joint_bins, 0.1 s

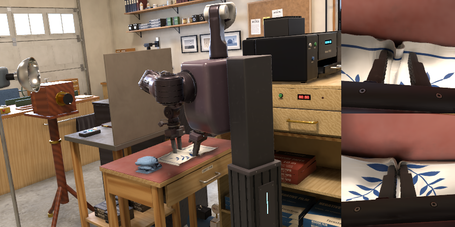R joints 85 40 -111 120 -61 -27 141, 399 -103 816, 24 11 -96, -40 92 0, 6. L joints 93 -14 -126 52 -61 29 -3, 519 -74 817, -9 -2 -100, 27 -96 0, 31. Torso joints 711. Base. Camera -1012 896 1372, 83 -52 -19, -54 -84 -8

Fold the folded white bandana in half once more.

128 128 128 128 128 128 128 16 127 128 128 127 128 127 127 71 128 128 128 128
